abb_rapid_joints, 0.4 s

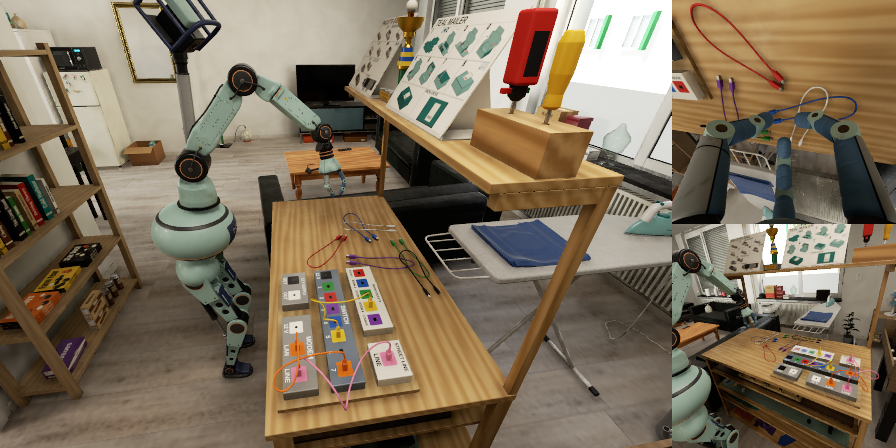R joints -3 27 100 -23 40 -38, 545 -34 1019, 18 -24 -95, 55 83 -10, 29, tips 0 -23 147, 19 11 147, -19 11 147. Torso joints 315. Base. Camera 354 -1261 1580, 14 86 -50, 99 -16 0
MoveAbsJ [-2.9,27.1,100.5,-22.7,40.3,-37.8], vmax, fine, tool0;
g_MoveTo 29.0;
Set_thumb [0.0,-22.6,146.6];
Set_index [19.5,11.2,146.6];
Set_middle [-19.4,11.3,146.7];
Set_torso [315.5];
Set_base [0.0,0.0,0.0];

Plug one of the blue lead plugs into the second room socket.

MoveAbsJ [-5.0,30.6,97.1,-32.1,42.5,-57.2], vmax, fine, tool0;
g_MoveTo 29.5;
Set_thumb [0.0,-22.6,147.0];
Set_index [19.7,11.5,146.7];
Set_middle [-19.7,11.6,146.8];
Set_base [0.0,-0.2,0.0];
